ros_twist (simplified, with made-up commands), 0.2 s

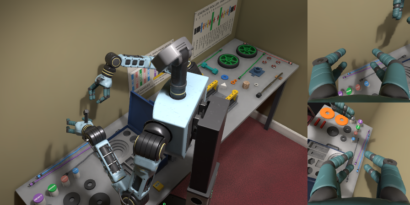R 512 -64 387, 21 60 -77, 97 -3 24, 24, tips 18 -20 131, 19 20 131, -19 20 131, -19 -20 131. L 511 119 384, 81 -42 -41, -57 -73 -37, 59, tips 19 38 131, 19 -37 131, -19 -38 131, -19 38 131. Base. Camera -222 884 1447, 29 -67 -68, -92 -39 0

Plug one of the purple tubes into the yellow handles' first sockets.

right_twist: {linear: {x: -0.006, y: -0.024, z: 0.001}, angular: {x: 0.02, y: -0.01, z: 0.00}}
right_gripper: {position: 0.024}
right_thumb: {thumb_x: 0.000, thumb_y: 0.000, thumb_z: 0.000}
right_index: {index_x: 0.000, index_y: 0.000, index_z: 0.000}
right_middle: {middle_x: 0.000, middle_y: 0.000, middle_z: 0.000}
right_ring: {ring_x: 0.000, ring_y: 0.000, ring_z: 0.000}
left_twist: {linear: {x: -0.005, y: -0.024, z: 0.005}, angular: {x: 0.02, y: -0.01, z: 0.00}}
left_gripper: {position: 0.060}
left_thumb: {thumb_x: 0.000, thumb_y: 0.000, thumb_z: 0.000}
left_index: {index_x: 0.000, index_y: 0.000, index_z: 0.000}
left_middle: {middle_x: 0.000, middle_y: 0.000, middle_z: 0.000}
left_ring: {ring_x: 0.000, ring_y: 0.000, ring_z: 0.000}
cmd_vel: {linear: {x: 0.021, y: 0.087}, angular: {z: -0.09}}
